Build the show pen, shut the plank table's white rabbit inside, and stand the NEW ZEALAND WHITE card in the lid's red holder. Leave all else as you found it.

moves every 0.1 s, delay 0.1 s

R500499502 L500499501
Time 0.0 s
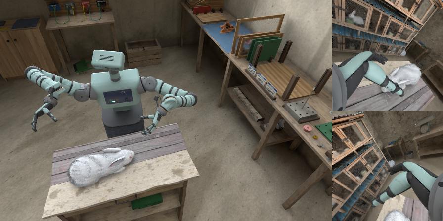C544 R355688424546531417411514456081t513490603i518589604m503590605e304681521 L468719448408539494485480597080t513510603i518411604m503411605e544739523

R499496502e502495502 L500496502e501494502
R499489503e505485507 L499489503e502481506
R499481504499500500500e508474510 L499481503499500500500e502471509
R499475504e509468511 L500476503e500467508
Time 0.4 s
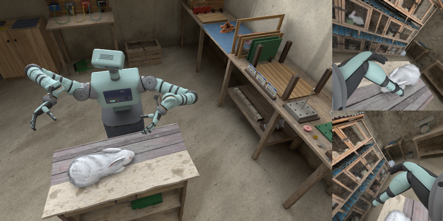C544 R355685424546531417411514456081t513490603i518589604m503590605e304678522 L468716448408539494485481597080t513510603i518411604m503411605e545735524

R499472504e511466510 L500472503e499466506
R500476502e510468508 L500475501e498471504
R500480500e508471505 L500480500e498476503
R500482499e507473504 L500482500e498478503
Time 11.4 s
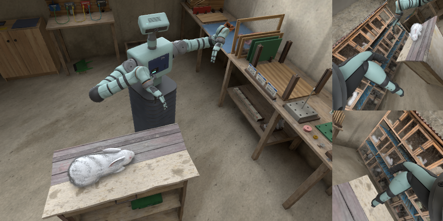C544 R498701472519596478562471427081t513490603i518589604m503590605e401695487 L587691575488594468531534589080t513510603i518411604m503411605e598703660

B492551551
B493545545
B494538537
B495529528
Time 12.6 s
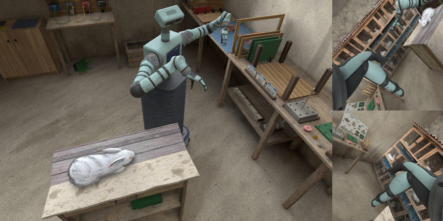C544 R555701506525596484579471446081t513490603i518589604m503590605e462695499 L614690628498594467508533594080t513510603i518411604m503411605e604703718

B528543548
B531547554
B532551559
B534554563
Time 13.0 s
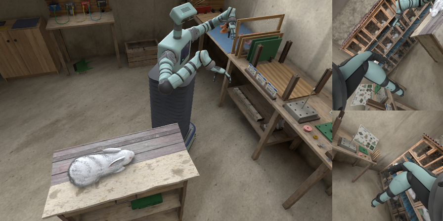C544 R596701526526596488586471459081t513490603i518589604m503590605e501695503 L635691656502594466493534594080t513510603i518411604m503411605e609703740

B535557565
B536558565
B536557565
B535555564
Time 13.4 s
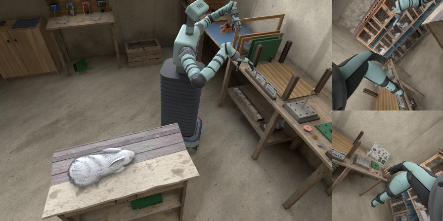C544 R641701559528596493593471476081t513490603i518589604m503590605e551695517 L653691694509594467474534591080t513510603i518411604m503411605e611703772

B533554562
B531550557
B528545551
B525539545
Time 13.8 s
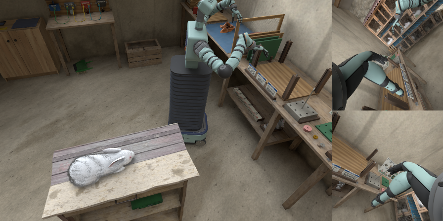C544 R676701597529596498596471494081t513490603i518589604m503590605e596695539 L663691732515594469458534584080t513510603i518411604m503411605e607703801

B522533538
B517526531
B512518522
B508510513
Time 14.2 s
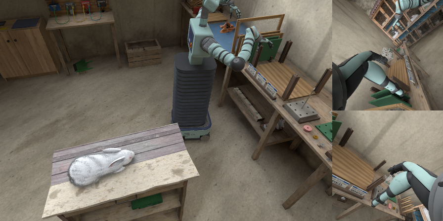C544 R693701623529596501596471505081t513490603i518589604m503590605e622695558 L666691756518594471449534579080t513510603i518411604m503411605e602702819

B505504506
B509502509
B520503520
B533506533
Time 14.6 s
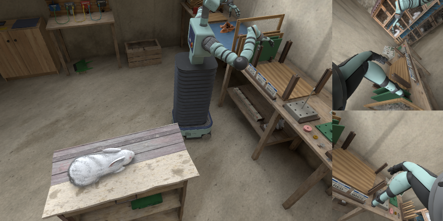C544 R697700628530595503595470508081t513490603i518589604m503590605e630695563 L665690759520594472447534577080t513510603i518411604m503411605e601702823

B544509543
B552511551
B556512557
B558513559
